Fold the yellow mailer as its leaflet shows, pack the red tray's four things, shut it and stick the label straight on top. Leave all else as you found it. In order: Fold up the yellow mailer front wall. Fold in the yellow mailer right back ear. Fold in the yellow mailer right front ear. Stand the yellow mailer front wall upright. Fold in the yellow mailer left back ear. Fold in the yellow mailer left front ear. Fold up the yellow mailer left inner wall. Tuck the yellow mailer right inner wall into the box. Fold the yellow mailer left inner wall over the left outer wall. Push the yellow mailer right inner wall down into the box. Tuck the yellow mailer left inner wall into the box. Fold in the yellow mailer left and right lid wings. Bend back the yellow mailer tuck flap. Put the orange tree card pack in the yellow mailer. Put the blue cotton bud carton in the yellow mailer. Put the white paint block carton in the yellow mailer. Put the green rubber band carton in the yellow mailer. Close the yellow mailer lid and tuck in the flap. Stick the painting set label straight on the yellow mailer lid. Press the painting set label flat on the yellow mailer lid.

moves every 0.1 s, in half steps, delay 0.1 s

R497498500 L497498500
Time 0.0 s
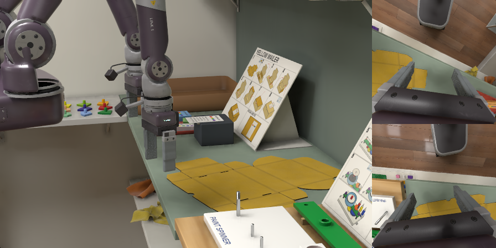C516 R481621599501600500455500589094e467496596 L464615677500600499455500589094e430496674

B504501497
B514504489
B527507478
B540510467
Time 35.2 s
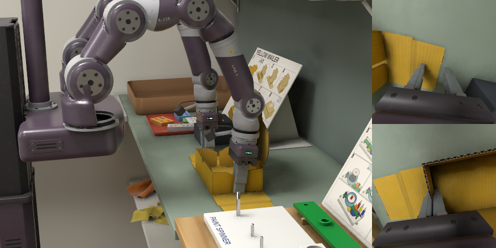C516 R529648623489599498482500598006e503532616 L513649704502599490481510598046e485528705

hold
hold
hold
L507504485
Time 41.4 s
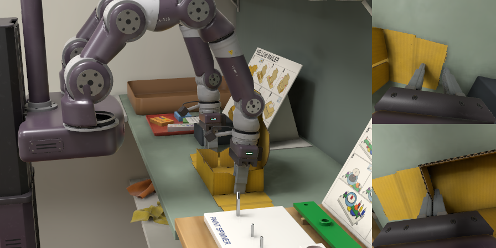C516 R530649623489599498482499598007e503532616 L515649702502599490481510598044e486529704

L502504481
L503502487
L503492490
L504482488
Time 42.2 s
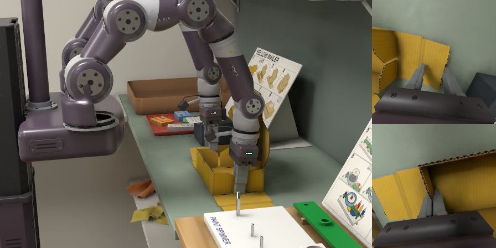C516 R530649623489599498482500598007e503532616 L515643699502600491481509598045e484525701

L508468462
L510474459
L508484471
hold
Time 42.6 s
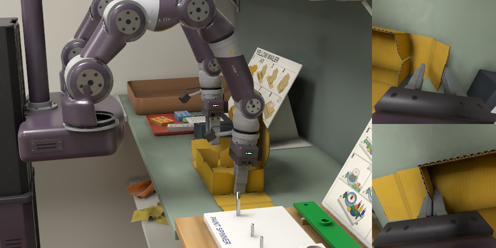C516 R530649623489599498482500598007e503532616 L517637692502600490481510598044e481520697

hold
L500500497
L499500502
L496506527
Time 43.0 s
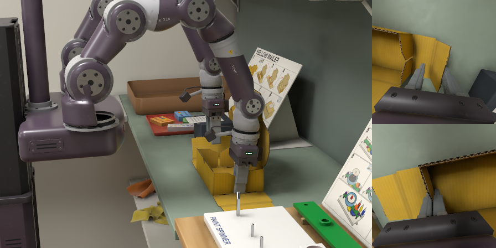C516 R530649623489599498482500598007e503532616 L517636692502599490482511598044e481520697

L491518552
L491548549
L494568526
L500540500
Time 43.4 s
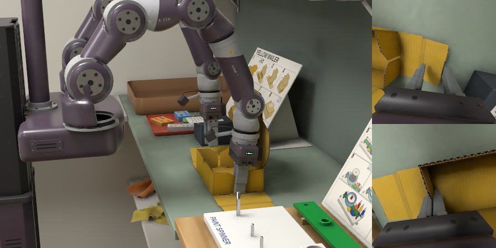C516 R530649623489599498482499598007e503532616 L515643700502599489482511598044e482523702

L504494480503500500500
L508464468507500501500
L508458462512500502500
L511468455514502501500
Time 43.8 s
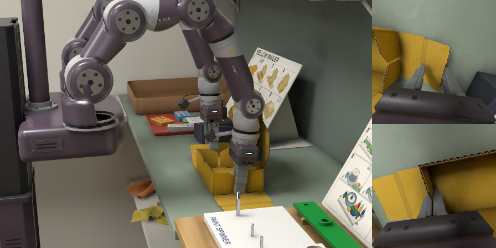C516 R530649623489599498482500598007e503532616 L516642697501600493481507598045e483524700

L510478456513500503460
L507488469509500502460
L503496487502500501471
hold
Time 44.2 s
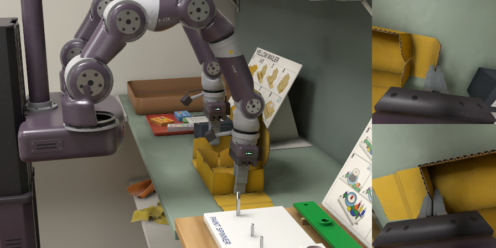C516 R530649623489599499482499598007e503532616 L517637690500600501481499598002e482520692

L501496498
L503468490
L505438478
L509426461
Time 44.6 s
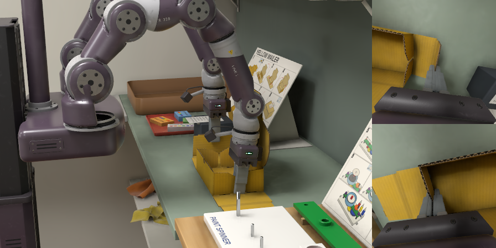C516 R530649623489599498482500598007e503532616 L517633689500600500481500598002e480519691

L510434446
L514452432
L514468429500502500524
L512482450
